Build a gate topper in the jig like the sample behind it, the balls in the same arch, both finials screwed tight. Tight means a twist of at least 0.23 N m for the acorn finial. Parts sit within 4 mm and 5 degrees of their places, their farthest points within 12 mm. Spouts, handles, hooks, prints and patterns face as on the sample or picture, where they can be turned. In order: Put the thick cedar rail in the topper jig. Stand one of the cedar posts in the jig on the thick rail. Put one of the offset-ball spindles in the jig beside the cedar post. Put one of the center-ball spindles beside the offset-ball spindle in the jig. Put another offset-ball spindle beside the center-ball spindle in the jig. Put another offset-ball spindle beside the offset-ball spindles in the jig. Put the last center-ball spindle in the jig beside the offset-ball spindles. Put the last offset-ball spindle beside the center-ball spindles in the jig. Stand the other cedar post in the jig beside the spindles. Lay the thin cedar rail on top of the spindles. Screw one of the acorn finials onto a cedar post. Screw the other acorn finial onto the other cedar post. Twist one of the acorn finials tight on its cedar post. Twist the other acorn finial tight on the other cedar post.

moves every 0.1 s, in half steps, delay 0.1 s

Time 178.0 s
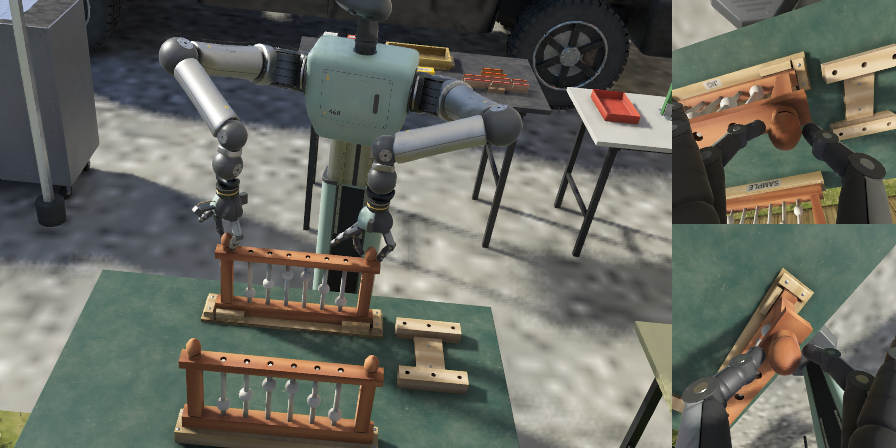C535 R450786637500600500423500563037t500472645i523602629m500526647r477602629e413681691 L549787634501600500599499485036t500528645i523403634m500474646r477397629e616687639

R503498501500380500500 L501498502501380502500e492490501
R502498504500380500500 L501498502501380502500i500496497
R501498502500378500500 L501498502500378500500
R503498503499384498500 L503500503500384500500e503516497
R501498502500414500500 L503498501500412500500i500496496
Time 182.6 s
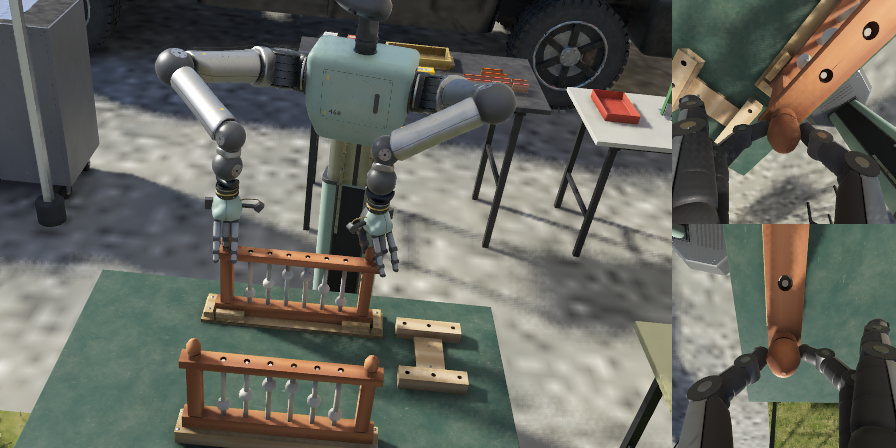C535 R450787637500600500483500401026t500477644i523584643m500521646r477585642e409691692 L549788634501600500462500593026t500523645i523416643m500479646r477419644e609673642

R502500504500568500500 L501502502500576500500
R500500504500536500500 L501500502500542500500
hold
R501500502500502500500
hold
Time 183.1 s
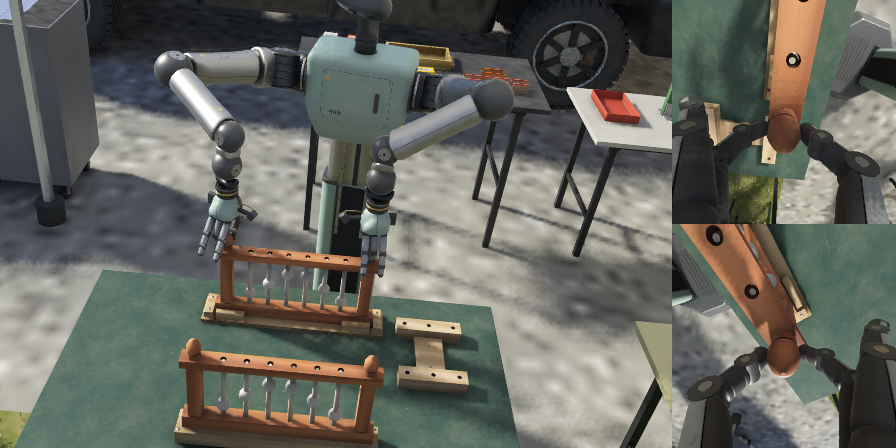C535 R450787637500600500453500412026t500477644i523584643m500521646r477585642e409692693 L548788634501600500497500600026t500523645i523416643m500479646r477419644e608671642

hold
R501498502500496500500t500508498i500504498m500488496e507492495 L502498504500498500500t500492498i500496498m500512497r500501500
R503496501500492500500t500503499i500501499m500496499e508484494 L502496504500494500500t500497499i500499499m500504499
R503496501500492500500t500499500i500499500m500501500e508484494 L501496502500492500500t500501500i500501500m500500499r500499500
R501496502498488501500i500499501e508488494 L501498502500486500500i500501501m500500499r500499500
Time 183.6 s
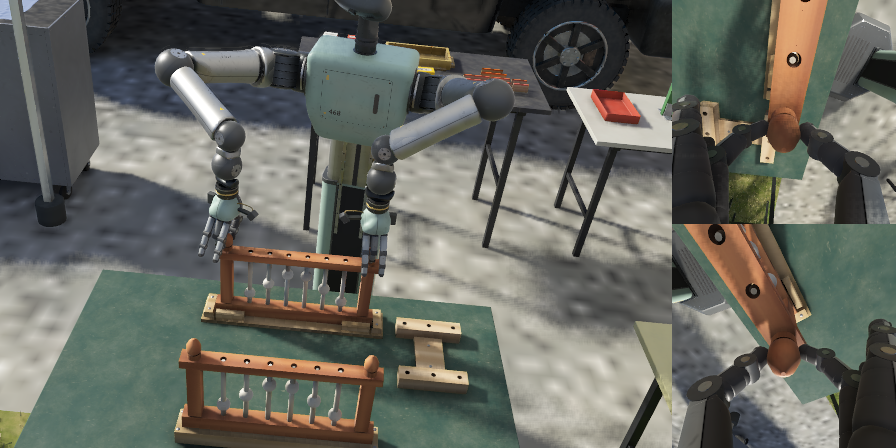C535 R450787637500600500456500410028t500476644i523584643m500522647r477585642e410690692 L549787634501600500494500600028t500523645i523416643m500478647r477420644e608671642

R502496504498458501500t500499500 L501498502500460500500t500501500m500500499
R502498504500426500500t500499500m500501500 L502498504501426502500t500501500m500499500
R501498502500400500500t500497500i500502499m500503500r500503498e510484493 L503498503499400503500t500503500i500498499m500497500r500496498
R503498501500388500500t500496500i500503498m500504500 L503498501500388500500t500503500i500497498
R503498503500382500500t500497500i500504497r500505497 L503500501500382500500
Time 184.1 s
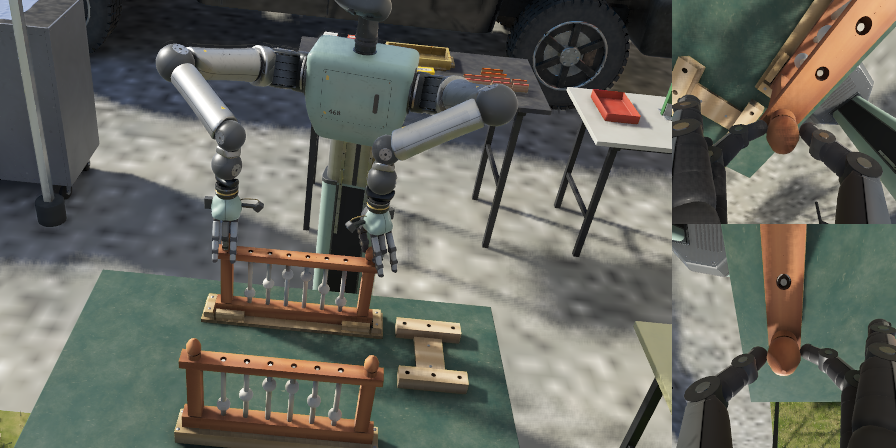C535 R450786637500600500525500403034t500473645i523587642m500525647r477587641e411686692 L549787634500600500431500572033t500526645i523414642m500475646r477416643e611675641

R501498502500380500500t500499500i500507495m500501500r500509494 L501500502500380500500i500495496r500494496e504518494
R501498502500380500500i500512491r500509494 L501500502500380500500t500501500r500492494
R501498502500380500500r500509493 L501498502500380500500i500489492r500489493
R501498502500378500500r500507494 L501498502500380500500i500490493r500488492
R501498502500380500500i500505496r500507494 L503498501500380500500i500485489r500491493e503516497
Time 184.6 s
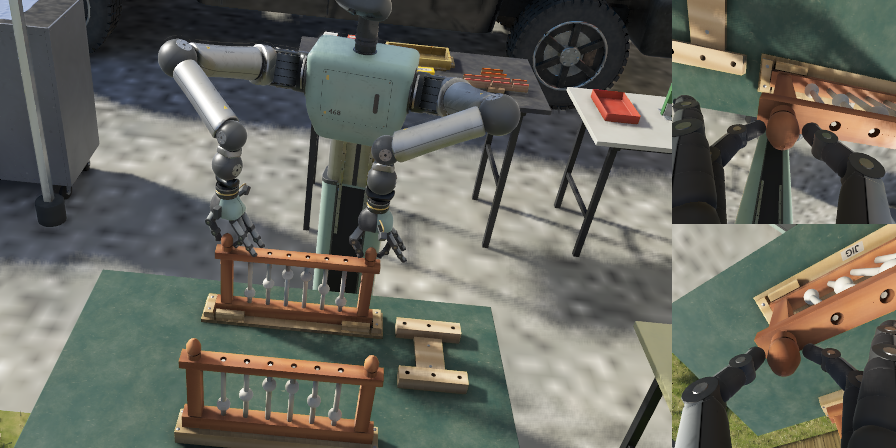C535 R450786637500600500598500480037t500472645i523593637m500526647r477598633e412683692 L549787634501600500405501470036t500527645i523410639m500474646r477404635e614681640

R503498503500378500500i500509492r500504496e503498497 L501500502500378500500r500494495
R501498502500378500500i500510491r500504496 L502500504500378500500i500492494
R499500503500382500500r500502498 L501498502500380500500r500498498
R501498502499382498500e499506498 L503498501500382500500i500497497e505518498
R503498501499380498500i500506494 L501498502500380500500r500499499
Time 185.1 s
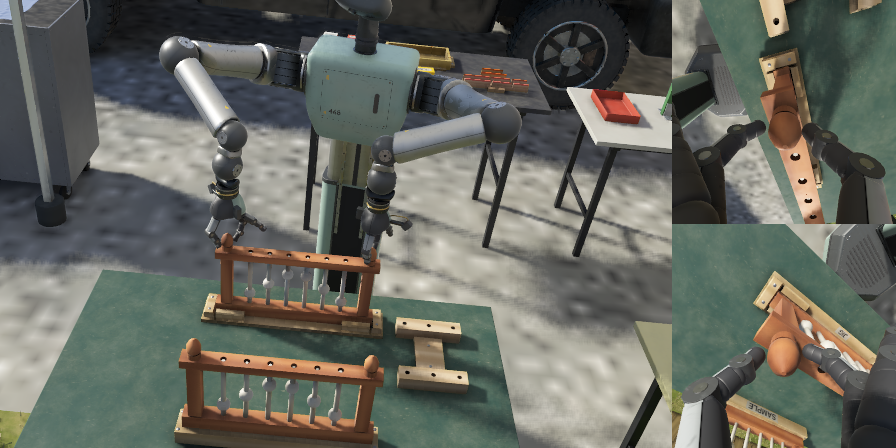C535 R450786637500600500561500580037t500472645i523598633m500526647r477603629e413682692 L549787634501600500486500401036t500528645i523399631m500474646r477400631e615685639

R501498502498380501500i500504496 L502500504500380500500r500497497
R501498502498378501500e500506496 L501500502501378502500e498500501
R503498503500378500500 L501498502501378502500e495486502
R502500504500380500500 L502498504500380500500
R501498502500380500500e501506497 L502498504500380500500e500514496
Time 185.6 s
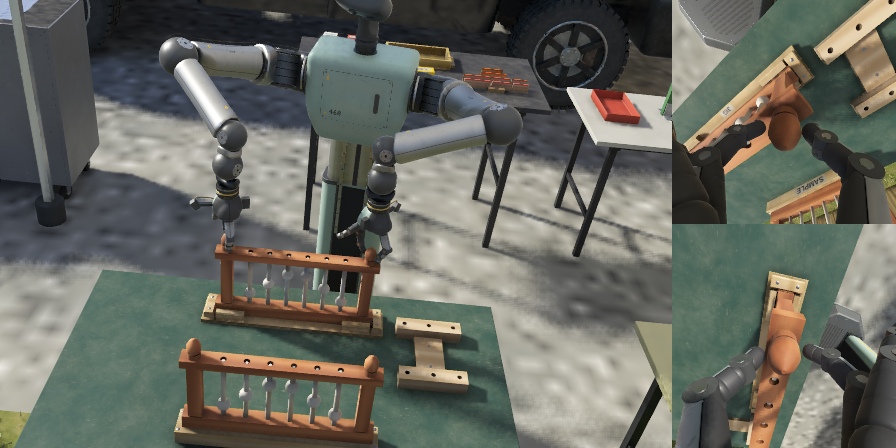C535 R450786637500600500455500589037t500472645i523598633m500526647r477603629e413682692 L549787634501600500583500444036t500528645i523398629m500474646r477400631e616686639

R501498502500380500500i500504496 L501500502500378500500e497496499
R501498502500380500500e501506497 L501498502500380500500e493492499
R501498502500378500500 L501498502500380500500
R500498504500380500500 L502498504501380502500e504514498
R503498501499380498500i500504496 L503500503501380502500e496494502
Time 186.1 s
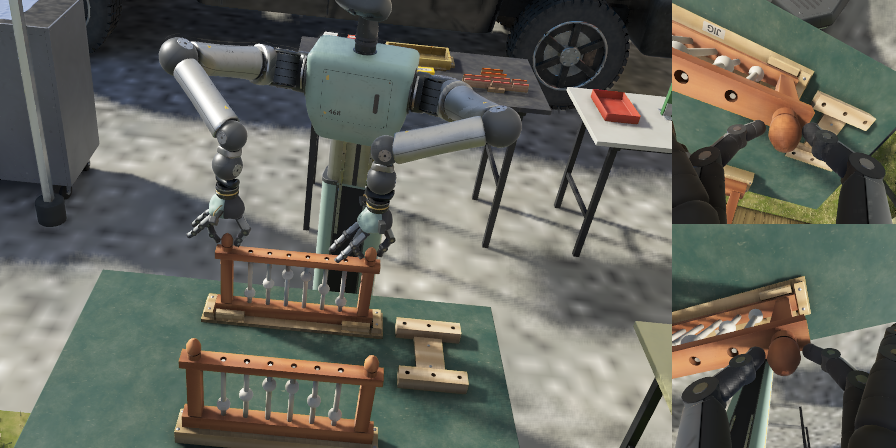C535 R450786637500600500400500499037t500472645i523598633m500526647r477603629e413682691 L548787634501600500587499550036t500528645i523398629m500474646r477400631e616687638

R503498501499384498500 L503498501500384500500
R502498504500414500500 L501498502500412500500e497502499
R502498504498448501500 L501500502500442500500
R501498502500476500500i500504496 L501498502500472500500
R501498502500492500500
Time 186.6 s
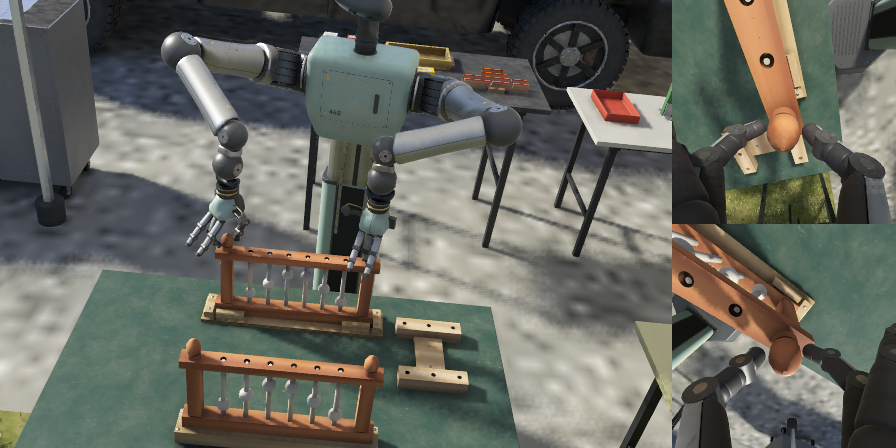C535 R450786637500600500423500437037t500472645i523598633m500526647r477603629e414679691 L549787634501600500534500594036t500528645i523398629m500474646r477400631e616687639

hold
hold
Ri500504496
hold
L502500504
hold
Ri500504497
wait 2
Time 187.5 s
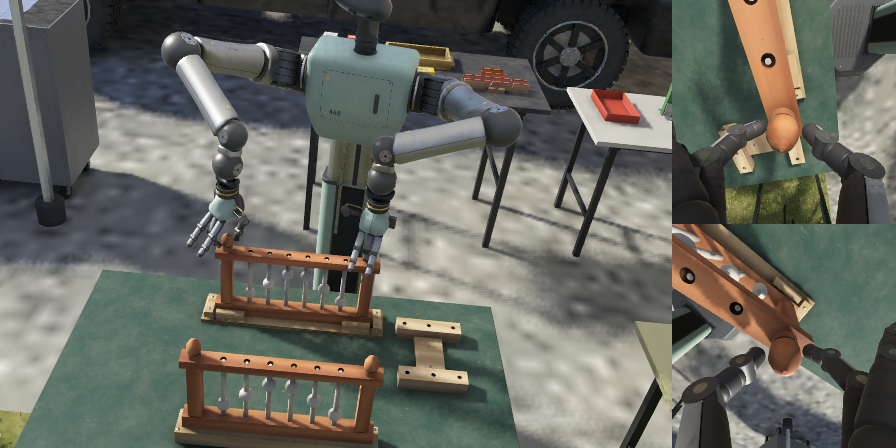C535 R450786637500600500423500436037t500472645i523597634m500526647r477603629e414679691 L549787634501600500534500594036t500528645i523398629m500474646r477400631e616687639

R501498502500502500500t500503500i500504496m500496500 L503498501500502500500t500497500m500503500r500498498
R502498504500506500500t500504500m500495500 L504498500500506500500t500495500m500504500
R502500504t500504500m500495500 L503500501
Rt500504500m500495500 Lt500495500m500504500
R501500502t500504501m500500499 L502500504t500499500m500499500
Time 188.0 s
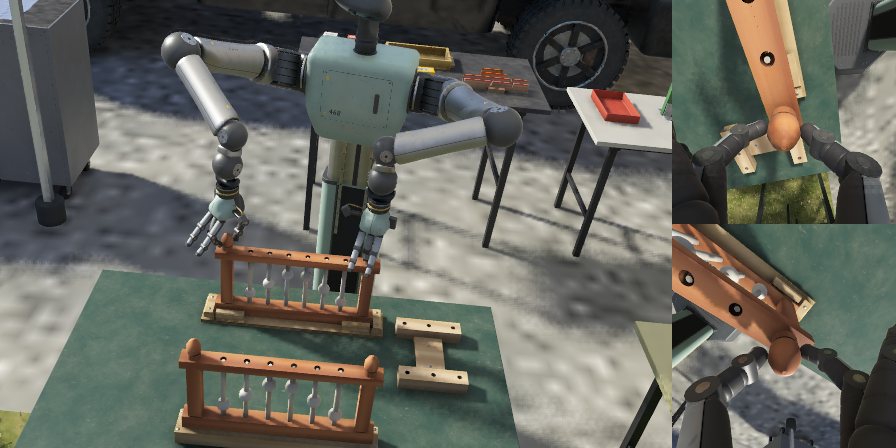C535 R450786637500600500421500438029t500475645i523599633m500523647r477603629e414679691 L549788634501600500536499593029t500524645i523398629m500477646r477400632e616687639

R501500502500504500500t500500501m500498499 L502502504500504500500t500496499i500501501m500506499r500498498
R502502504500528500500t500503499i500503497m500492498r500498502 L501502502500528500500t500493497i500505505m500512496r500501501
R501502502500556500500t500507497i500499500m500485496r500494505 L501502502500556500500t500490497i500506505m500517495r500504503e496492500
R501500502500586500500t500510496i500497503m500482494 L501500502498586501500i500506505r500506505
R501500502500610500500i500495504r500494505 L501500502498608501500t500490497i500506505m500516495r500506505e490484502
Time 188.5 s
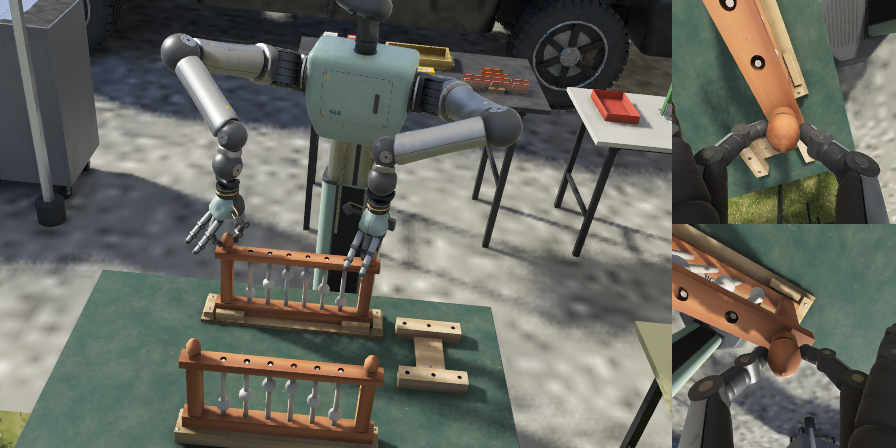C535 R450787637500600500407500463026t500477645i523596635m500521646r477599632e413681691 L549788634501600500561499579026t500522644i523402633m500479646r477404635e616685639

R502500504500618500500t500510497i500496503r500494505 L502500504500618500500i500506505r500507505
R501500502500620500500i500496503r500494505 L502500504500620500500i500507505r500505503
R501500502500622500500i500496502r500493505 L501500502500622500500e490484502
R501500502501622502500 L501500502500622500500
R501500502500622500500 L501500502500622500500i500503502r500497498e488480503
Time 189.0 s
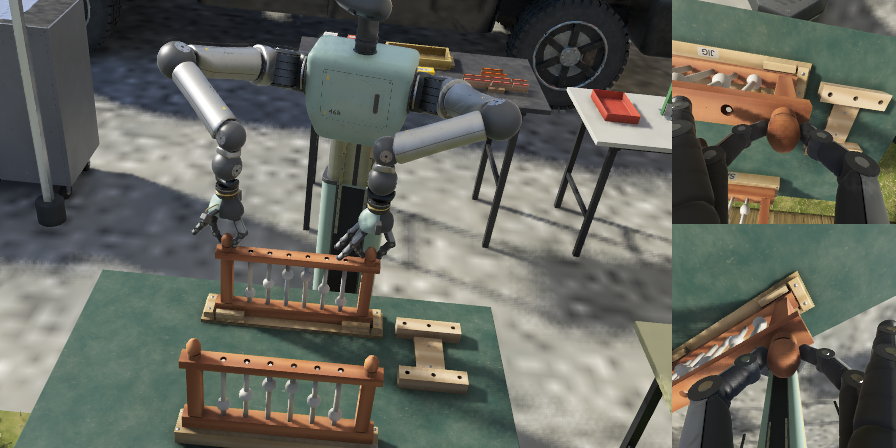C535 R450787637500600500425500566026t500477645i523589640m500521646r477590639e411687692 L549788634500600500598500481026t500522644i523411640m500479646r477415642e614681640

R501500502500620500500i500494503r500497502 L501500502500620500500
R502500504500618500500e500512496 L501500502498620501500
R503500501500620500500i500493504m500484495e506500493 L501500502498622501500
R501500502500622500500i500494503e505496496 L503500501500622500500
R501500502500622500500 L501500502500620500500
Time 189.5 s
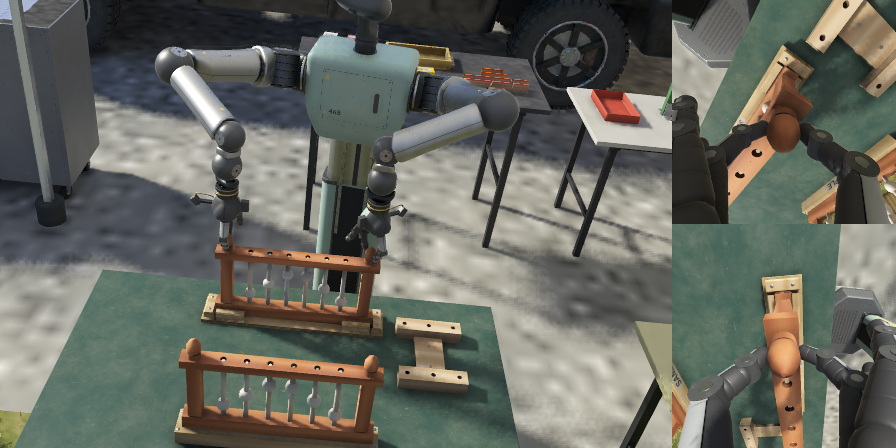C535 R450787637500600500527500596026t500477645i523582643m500521646r477587641e410689692 L549788634500600500525500403026t500522644i523413641m500479646r477415642e611676641

R501500502500620500500e502504495 L501500502500618500500e485480505
R501500502500622500500e507494495 L501500502498622501500e494496501
R501500502500618500500 L501500502498620501500
R503500501500622500500e504506494 L503500503500622500500
R501500502500620500500e505496496 L501500502500620500500e498508496
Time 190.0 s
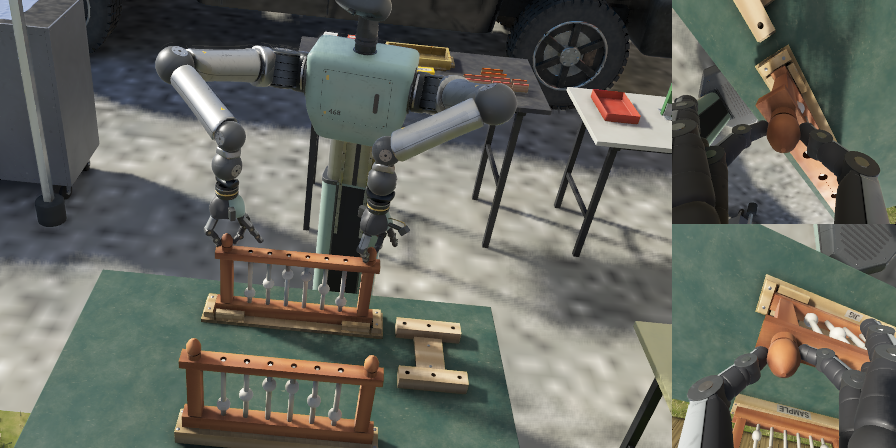C535 R450787637500600500598500518026t500477645i523579645m500521646r477587642e410690692 L549788634500600500424500435026t500522644i523413642m500479646r477415642e609672642

R501500502500620500500 L501500502498620501500
R501500502500620500500e502512495 L503500501498620501500
R501500502500620500500e505498496 L501500502500620500500e498508496
R499500503500620500500e505496496 L501500502500620500500
R501500502500622500500 L503502501500620500500
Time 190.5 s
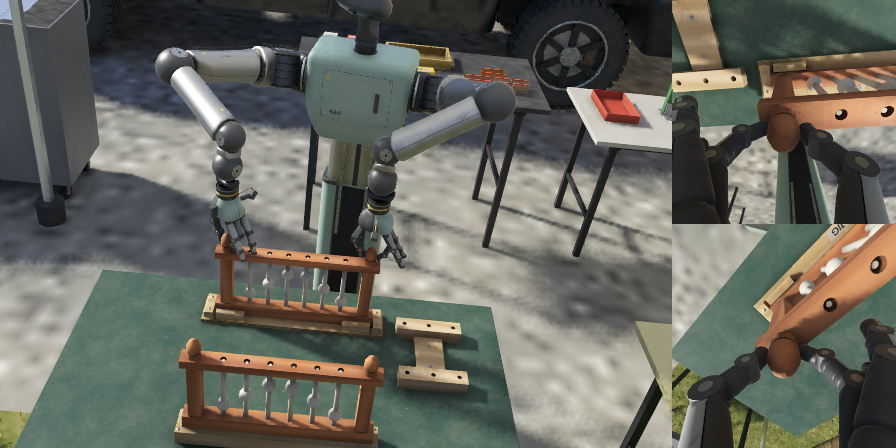C535 R450787637500600500559500419026t500477645i523579645m500521646r477587642e410689692 L549788634500600501408500540026t500522644i523413642m500479646r477414642e610674641

R502500504500620500500e503500497 L501500502498620501500
R500500504500616500500e505496496 L500500504498618501500
R501500502500600500500 L502502504500602500500
R501500502500576500500 L501500502500576500500
R501500502500544500500e503502497 L501500502500544500500
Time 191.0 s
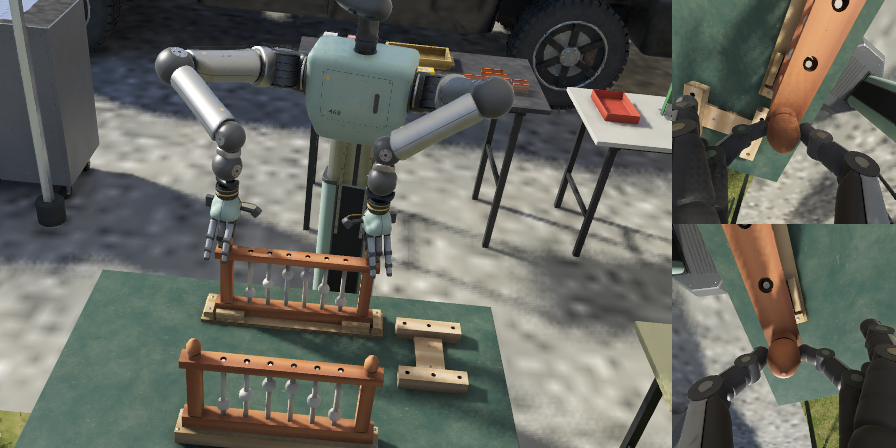C535 R450787637500600500463500407026t500477645i523579645m500521646r477587642e409691692 L549788634500600500486500599026t500522644i523413642m500479646r477414642e607669643

R501500502500516500500
hold
hold
R501498502500496500500t500508498i500499500m500488497 L501498502500496500500t500493498m500512497r500498499
R501496502500494500500t500503499m500496499 L501496502500494500500t500498499m500504499r500499500
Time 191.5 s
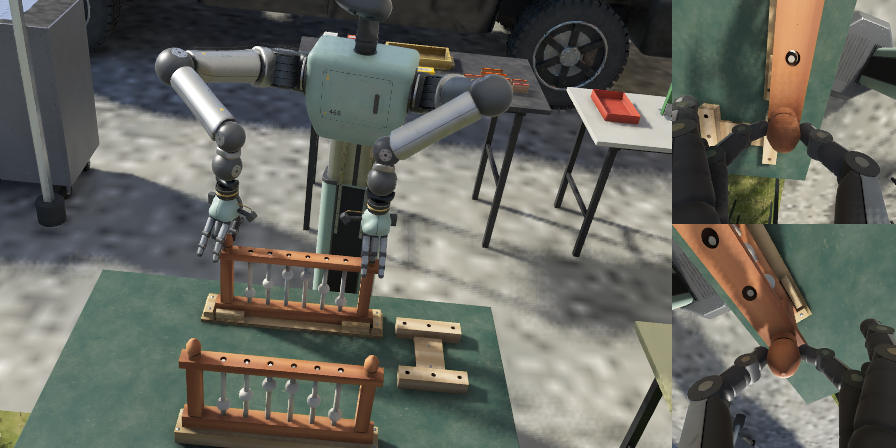C535 R450787637500600500451500413026t500477645i523579645m500521646r477587642e410690692 L549788634500600500498500600026t500522644i523413642m500479646r477414642e607669643

R501496502500492500500t500499500i500501500m500501500 L501496502500492500500t500501500m500499500
R502496504500486500500i500501500 L502496504500486500500
R502496504500458500500t500499500 L502498504500460500500t500501500
R502496504500426500500t500499500m500500499 L501498502500428500500m500500499r500499500
R503498501500402500500t500497500m500502500e508484494 L503498501500402500500t500503500i500499499m500498500r500498499
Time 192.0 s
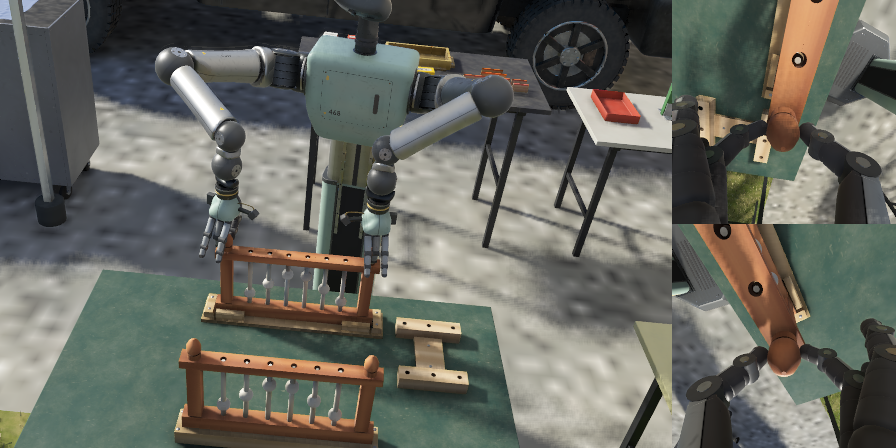C535 R450787637500600500473500404030t500475645i523579645m500523647r477587642e410689692 L549788634501600500475500597030t500524645i523413642m500476646r477415643e608671642

R503498501500388500500t500496500m500503500 L503498501500386500500t500504500
R503498501500382500500t500498500 L503500503500380500500t500503500m500498500e508518494
R503498503500380500500t500499500i500508496r500505496 L503500503500380500500i500494496m500499500r500494496
R501498502498378501500i500514492r500508494e511480495 L501498502500380500500i500490493r500492495
R501498502500380500500i500514492m500501500r500509493 L501498502500380500500i500489492
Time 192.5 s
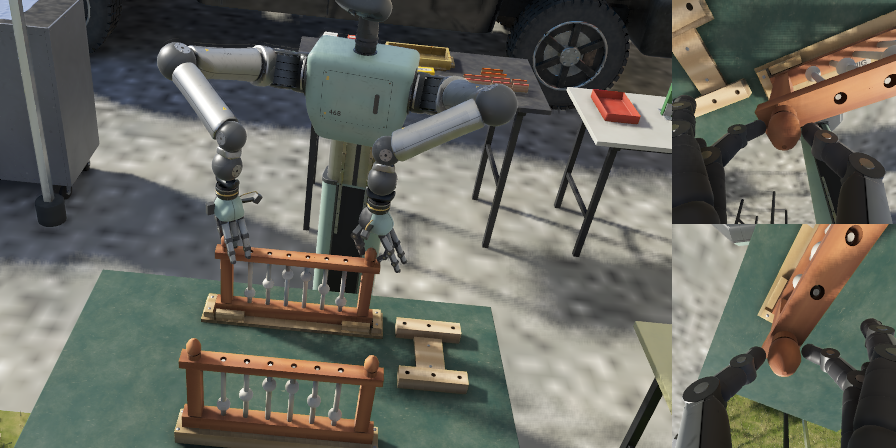C535 R450787637500600500571500429035t500473645i523583643m500526647r477588640e412684692 L549788634501600500403500525035t500527645i523410639m500474646r477411640e611676641

R501498502500380500500t500499500i500513491r500511492 L501498502500380500500i500491493m500499500r500495496
R503498501500380500500i500509493r500509493e501502497 L501500502500380500500i500494495e504518494
R501498502500380500500 L501500502500378500500i500496496r500490492
R499500503500378500500i500504497r500502498 L501498502500378500500r500490491
R501498502500378500500r500502498e503502497 L503498501500380500500t500501500e505518496
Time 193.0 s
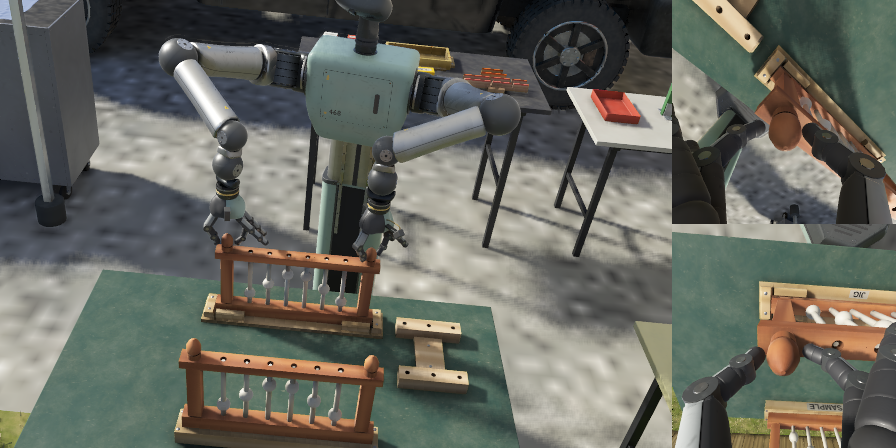C535 R450787637500600500595500533037t500472645i523597634m500526647r477601631e413682692 L549788634500600500435501424036t500528645i523399630m500474646r477404635e614681640

R502498504500380500500i500504496 L501500502500380500500r500496496
R501498502500380500500i500503497r500503497e497506499 L501500502500378500500r500496496
R503498501500380500500 L501498502500380500500r500496496
R501500502500378500500 L502498504500380500500r500496496e503516497
R501498502500384500500e501504497 L503500503500390500500
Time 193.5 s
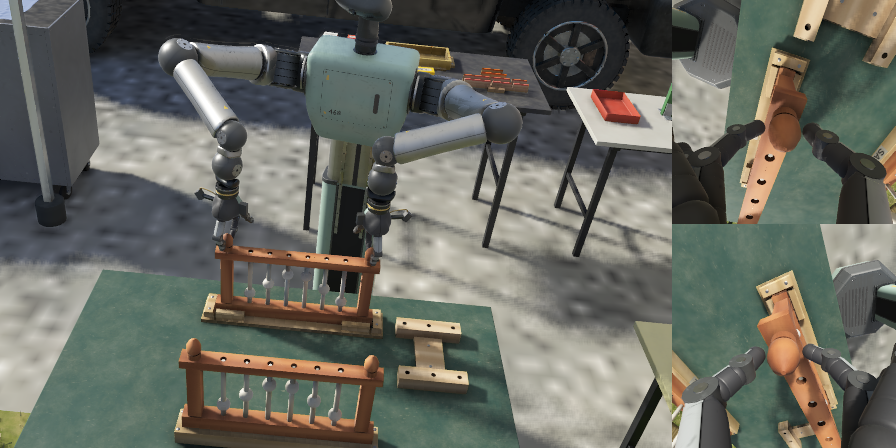C535 R450787637500600500512500599037t500472645i523602629m500526647r477600631e413682691 L549788634500600500540500408037t500528645i523398629m500473646r477402633e616686639

R502498504500416500500 L503500501500430500500
R502498504500454500500 L501498502500476500500
R501498502500480500500r500504497 Lr500494494
R501498502500494500500
Rr500502498 Lr500496496
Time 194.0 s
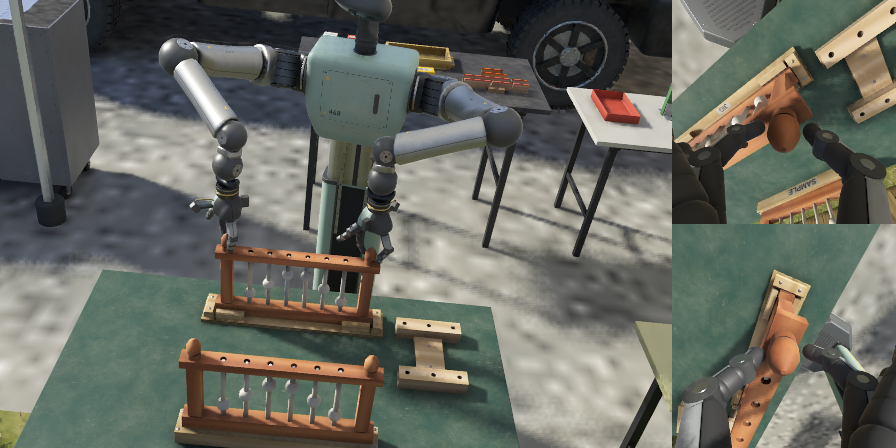C535 R450787637500600500459500591037t500472645i523602629m500526647r477602630e412683692 L549788634501600500574500432037t500528645i523398629m500473646r477402633e616687639

Lr500496496
Rt500502500m500498500 Lt500499500m500501500
R503498501500502500500t500505500m500495500 L501498502500502500500t500495500m500504500r500496496
R503498503500506500500 L501500502500506500500
Rt500505500m500495500 Lt500495500m500504500
R501500502t500501500m500499500 Lt500495500m500504500
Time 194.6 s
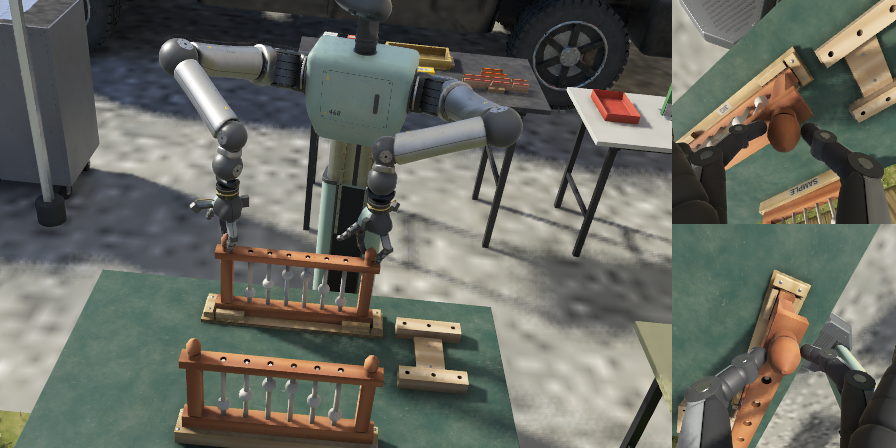C535 R450787637500600500461500592030t500475645i523602629m500523647r477603629e412683691 L549788634501600500572500430030t500525645i523398629m500477646r477402633e616687639

Rt500511496i500498502m500482493r500497503 L501500502t500501500m500501500
R501502502t500523491i500494505m500465483r500494505 Lt500489496i500502502m500517494r500497497
Rt500531485m500456473r500494505 L501502502t500478491i500504503m500533484r500499500
R502500504498504501500i500494505m500457474r500494505 L501502502500504500500t500469485i500506505m500543474r500503502
R502500504498528501500t500531485i500494505m500457474r500494505 L501500502500528500500i500506505m500542475r500505504
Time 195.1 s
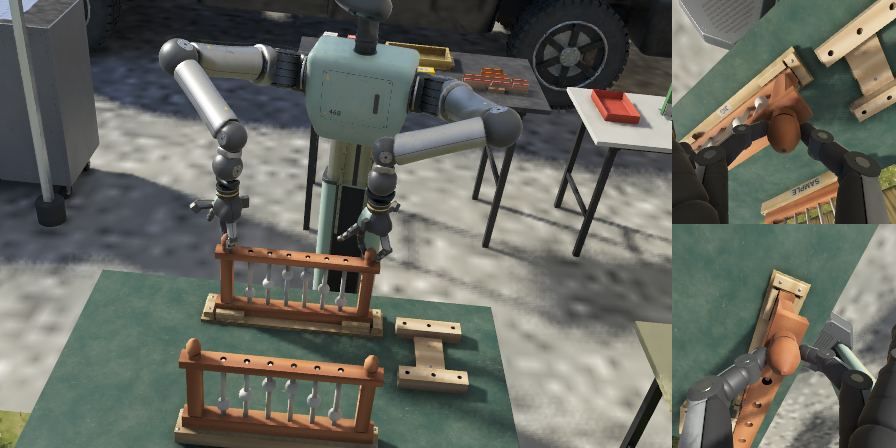C535 R450787637500600500461500592025t500478644i523597633m500520646r477597634e412683691 L549788634501600500571500430025t500522644i523401631m500480645r477402634e616687638

R501500502500556500500t500530485i500493505r500494505 L502500504500556500500t500470485i500506505m500543475r500506505
R501500502500586500500i500493505r500494505 L501500502500586500500i500507505r500507505e494486501
R501500502500604500500i500494504 L501500502500604500500i500507504r500505503
R501500502500594500500i500494504m500456474 L501500502498594501500i500507504r500503502
R499500503500572500500 L499500503498572501500i500507504r500504502
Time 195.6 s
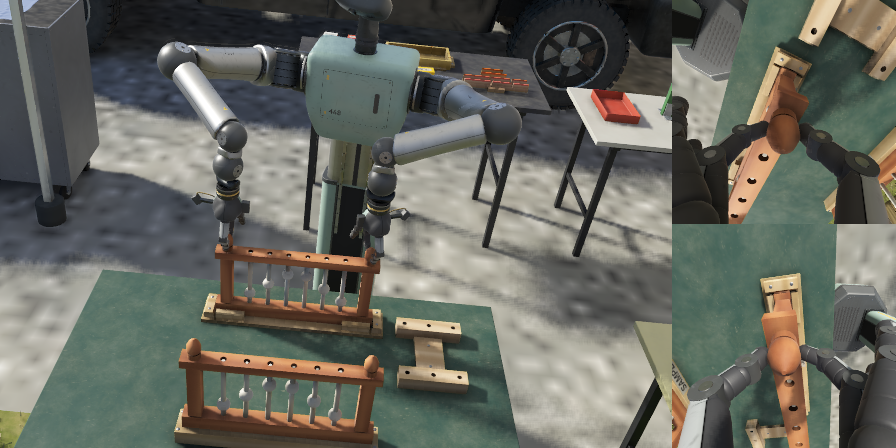C535 R450787637500600500528500596025t500478644i523588640m500521646r477589640e411687692 L549788634501600500512500401024t500521644i523411639m500479645r477411640e615684639

R502500504500562500500 L501500502500560500500i500506504r500505503e492490501
R501500502500560500500e501504497 L501500502500558500500i500506503r500504502
R501500502500560500500 L501500502500560500500i500506503r500504502
R501500502500556500500 L502500504500558500500i500506503
R502500504500558500500 L502500504500558500500r500503501
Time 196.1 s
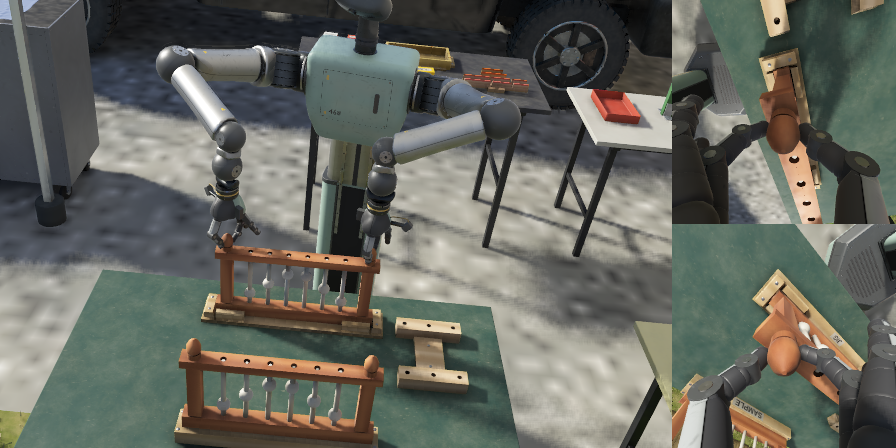C535 R450787637500600500576500565025t500478644i523585643m500521646r477587641e410689692 L549788634501600500456501410024t500521644i523420644m500479645r477417643e614682639

R502500504500560500500 L501500502500560500500
R501500502501558502500e501500497 L501500502498558501500r500503501
R501500502501558502500e508488494 L501500502498558501500r500503501e492488501
R502500504500558500500 L501500502500558500500
R502500504498560501500e503500497 L501500502500560500500
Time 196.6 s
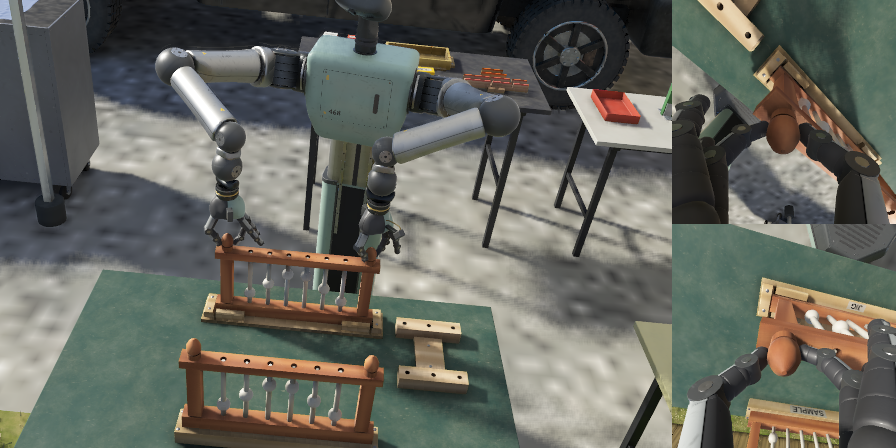C535 R450787637500600500599500516025t500478644i523585643m500521646r477587641e410689692 L549788634501600500416501446024t500521644i523423645m500479645r477421644e612679640

R501500502500558500500 L501500502500560500500
R501500502500558500500 L501500502500558500500
R501500502500558500500 L501500502500558500500
R501500502501558502500e508496492 L502498504498560501500
R502500504501558502500e510484493 L502498504498558501500
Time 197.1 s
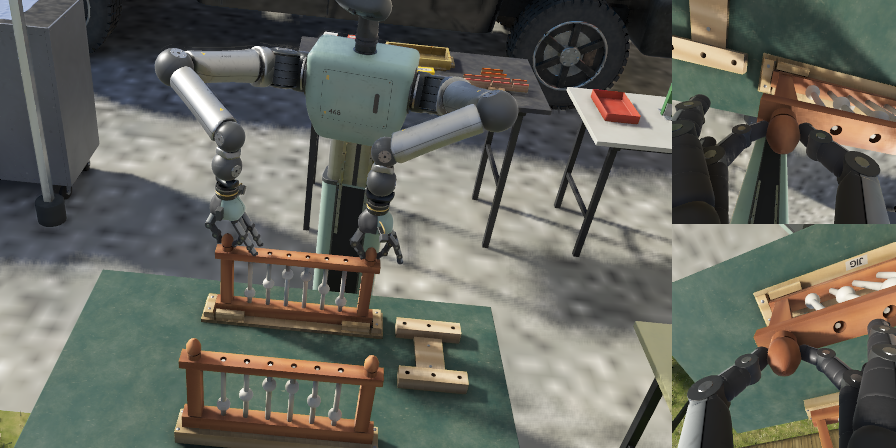C535 R450787637500600500593500462025t500478644i523585643m500521646r477587641e410690692 L549788634501600500400501499024t500521644i523423645m500479645r477422645e611677640

R502498504500560500500 L503500501500558500500e493488503
R503500503500560500500 L503500501500558500500
R503500501500560500500 L501498502500560500500
R503500501501560502500 L502498504500560500500
R503500501501556502500e502504495 L503500503501556502500
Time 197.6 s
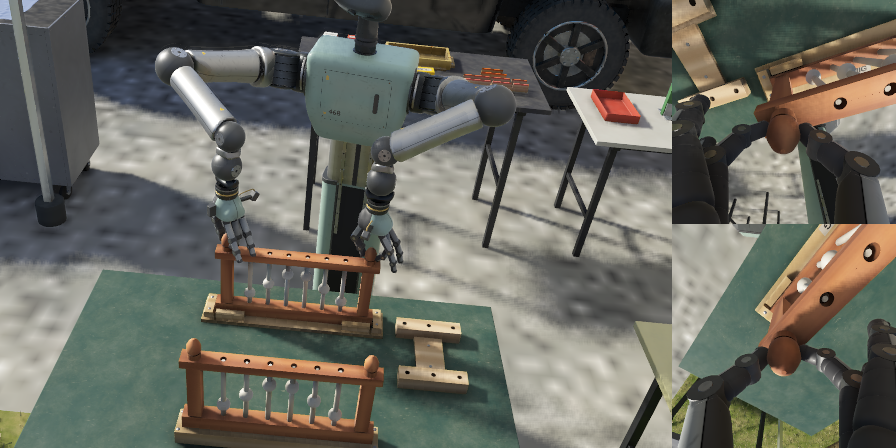C535 R450787637500600500559500419025t500478644i523585643m500520646r477587641e409691692 L549788634501600500414501551024t500521644i523423645m500480645r477422645e609674641

R503500503500542500500 L503500501501544502500
R503498501500496500500 L503498501500496500500
hold
hold
hold
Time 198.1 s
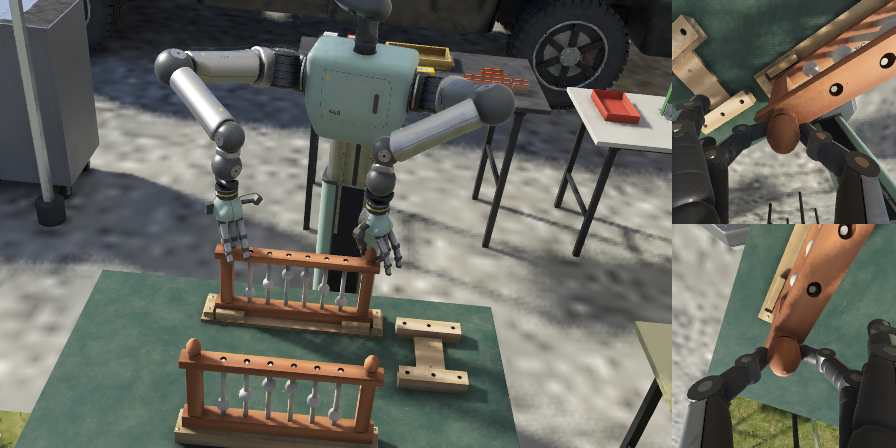C535 R450787637500600500547500412025t500478644i523585643m500520646r477587641e409691692 L549788634501600500422501563024t500521644i523423645m500480645r477422645e609674641

hold
R502498504500518500500e507492495 L503500503500514500500
R502498504500536500500e510486493 L503500503500528500500
R501498502501544502500 L503500503500534500500
R503498501501546502500 L503500503500534500500
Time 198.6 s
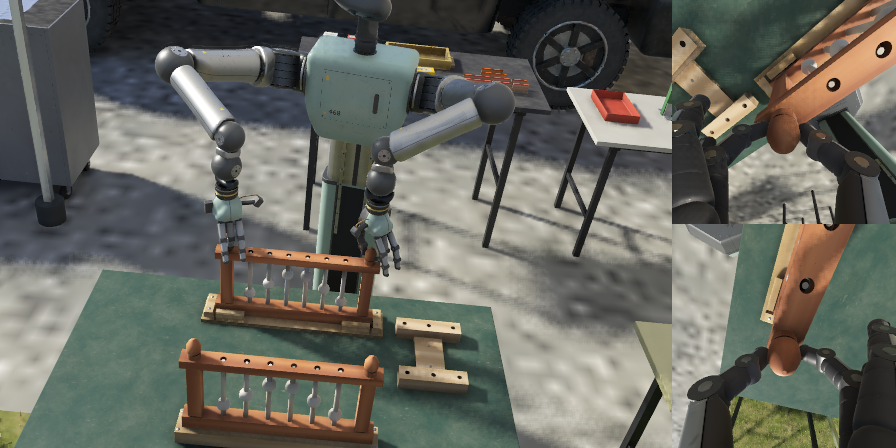C535 R450787637500600500528500404024t500478644i523585643m500520646r477587641e410689692 L549788634501600500433501575024t500521644i523423645m500480645r477422645e609673641

R503500501500548500500 L503500503500536500500
R503500501500544500500 L503500503500534500500
R501498502500528500500 L503500503500522500500
hold
hold
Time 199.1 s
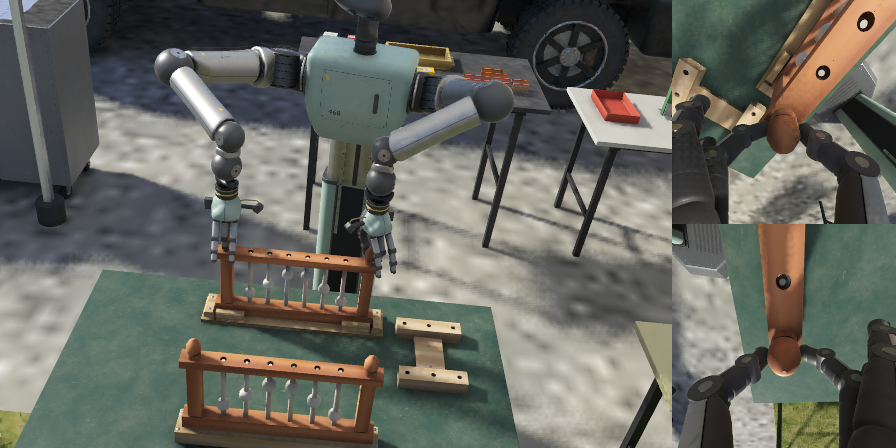C535 R450787637500600500500500400024t500478644i523585643m500520646r477587641e409691693 L549788634501600500450501587024t500521644i523423645m500480645r477422645e608672642

R503498501501498502500t500523490m500465482r500501499 L503498503500500500500t500477490m500534483
R501498502501496502500t500508497m500487496r500501500 L503498503500496500500t500492497m500513496
R501498502500498500500t500499500m500500501 Lt500501500m500500501
R501498502500500500500m500501500r500501499 Lm500499500
L502498504
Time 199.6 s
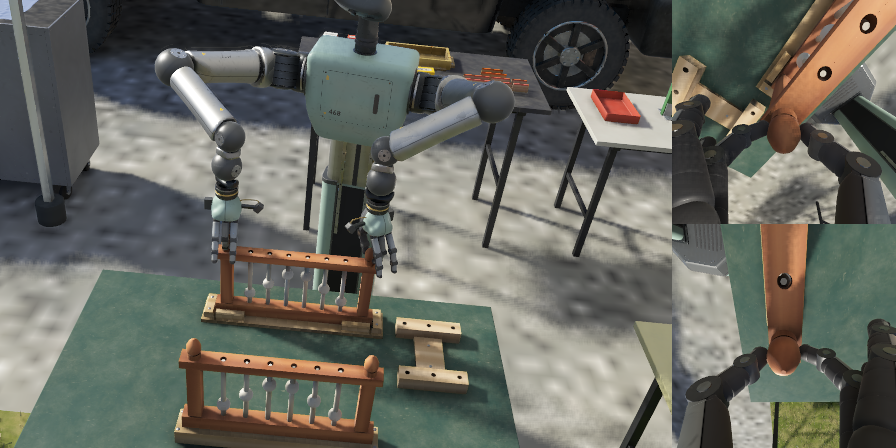C535 R450787637500600500503500400029t500476644i523585643m500522646r477587641e409691693 L549788634501600500448501585028t500524644i523423645m500478646r477422645e609672642

R503498503t500500499r500499501 Lt500500499
Rt500498500m500502500r500498502 Lt500502500m500498500
Rt500494500i500506496m500506500r500505497 Lt500506500i500492496m500495500r500492496
Rt500493501i500509494m500507500r500509494 Lt500507500i500486492m500494500r500487493
Rt500495501i500513491m500504500r500511492 Lt500505501i500484490r500486492
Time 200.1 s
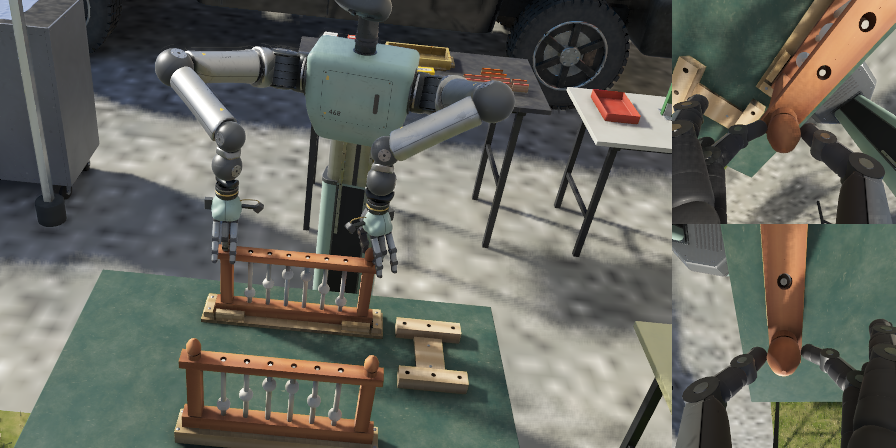C535 R450787637500600500503500400038t500472644i523589640m500527646r477591639e409691692 L549788634501600500449501586037t500528644i523416642m500473646r477416642e609672642

R501486502m500502500r500508493 L501488502t500503501i500487491r500487492
R501466502t500495500i500508494m500504500r500507494e505474502 L501468502t500505501i500490493m500495501r500490493
R493442503t500496500i500506495r500507494e507450510 L510442502r500491493
R477422503e502442523 L528422503i500495497r500494495
R453422503r500504496e497444534 L554422503500498500500i500496497
